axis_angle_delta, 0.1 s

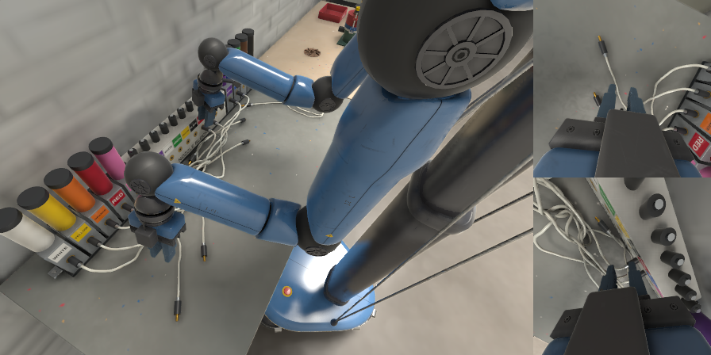R 549 -18 971, 22 8 -97, 93 -33 18, 24. L 373 380 952, -3 27 -96, 98 18 2, 24. Base. Camera 99 460 1507, 25 -55 -80, -88 -47 5

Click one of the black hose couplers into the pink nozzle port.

right position: -0.2 4.5 -1.2; rotation: -0.06 -0.14 0.99 13.7
left position: -3.1 3.2 -0.6; rotation: 0.00 0.00 1.00 18.0
base: 0.0 0.0 0.0
